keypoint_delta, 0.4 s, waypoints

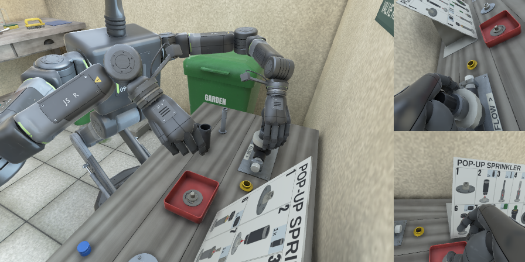R 0 320 393, 35 90 24, 57 0 -82, 24, tips 15 20 124, 16 74 125, 7 44 74, -10 40 66, -22 39 59. L 232 432 570, -1 100 0, 12 0 99, 68, tips 16 -7 125, 21 -90 125, 4 -89 125, -12 -83 122, -28 -85 109. Base. Camera 511, 1 58 81, 100 -2 0

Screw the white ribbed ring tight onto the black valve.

R500501500502499496497499503t500500500i500499500m500500500r500500500l500500500 L500500500550500454451500546t500457490i499526497m501515498r500500500 B500500500
